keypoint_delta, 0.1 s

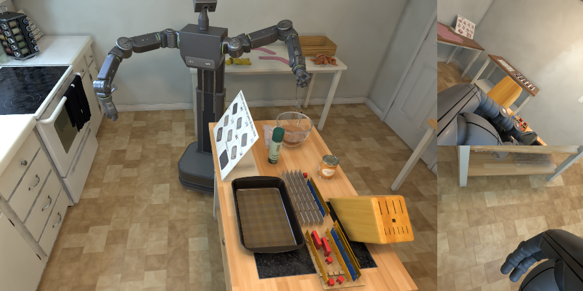R -602 913 1343, -35 85 39, 59 52 -62, 30, tips 13 18 105, 20 60 105, 5 61 105, -8 34 55, -18 33 50. L 405 608 1204, -60 20 -78, -80 -4 60, 0, tips 13 -33 103, 19 -42 105, 5 -43 105, -9 -36 47, -18 -36 43. Base. Camera 1894, 2 64 77, 100 -3 0

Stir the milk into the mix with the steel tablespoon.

R500499501498498503503503497t500500500m500499501r500500500l500500500 L500499501500501501500501501t504469482i494523485m498516489r500500500l500500500 B528488525
